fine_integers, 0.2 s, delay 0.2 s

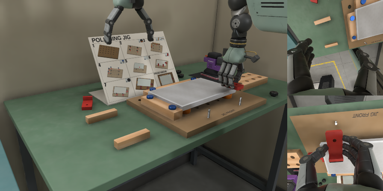R 340 -95 102, 2 -1 -100, -18 98 -1, 34, tips 0 -26 144, 23 26 146, 0 26 146, -23 25 146. L 376 340 303, -1 0 -100, -18 -98 0, 119, tips 0 69 145, 23 -68 147, 0 -68 147, -23 -68 147. Base. Camera -336 654 405, 83 -43 -36, -45 -89 0
33999,-9464,10239,-2758,31111,-114,3421,0,-2637,14420,2303,2566,14612,0,2553,14634,-2303,2541,14636,37649,33973,30304,31241,-2910,-85,11926,0,6925,14521,2303,-6770,14688,0,-6771,14689,-2303,-6773,14696,0,0,0

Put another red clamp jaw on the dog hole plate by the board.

33649,-8834,9133,-2751,31139,-11,1959,0,-443,13622,2303,1213,14226,0,1198,14248,-2303,1185,14250,37660,33822,30320,31245,-2912,-112,11947,0,6912,14528,2303,-6759,14694,0,-6761,14696,-2303,-6763,14702,4,-7,1
